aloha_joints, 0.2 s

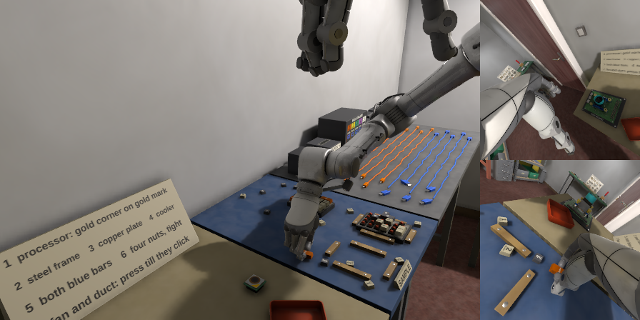R joints 4 50 -28 108 50 -48 -9, 520 -336 9, 0 0 -100, 77 64 0, 4, tips 17 36 122, 19 64 123, 7 47 77, -11 43 68. L joints 98 46 -63 85 -108 88 -121, 673 47 521, 0 0 -100, -100 0 0, 104, tips 9 10 133, 25 -112 135, 6 -113 135, -11 -113 131. Torso joints 862. Base. Camera 874 288 542, -28 -89 -36, -95 32 -4
[1.710, 0.801, -1.094, 1.487, -1.893, 1.536, -2.110, 1.00, 0.009, 0.010, 0.133, 0.025, -0.112, 0.135, 0.006, -0.113, 0.135, -0.011, -0.113, 0.131, 0.070, 0.865, -0.490, 1.882, 0.876, -0.846, -0.160, 0.03, 0.017, 0.036, 0.122, 0.019, 0.064, 0.123, 0.007, 0.047, 0.077, -0.011, 0.043, 0.068, 0.862, 0.000, 0.000, 0.000]

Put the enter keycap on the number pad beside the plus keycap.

[1.710, 0.801, -1.094, 1.487, -1.893, 1.536, -2.109, 1.00, 0.009, 0.010, 0.133, 0.025, -0.112, 0.135, 0.006, -0.113, 0.135, -0.011, -0.113, 0.131, 0.068, 0.922, -0.487, 1.938, 0.949, -0.854, -0.201, 0.00, 0.017, 0.039, 0.121, 0.019, 0.061, 0.122, 0.007, 0.047, 0.074, -0.011, 0.044, 0.065, 0.862, 0.000, 0.000, 0.000]
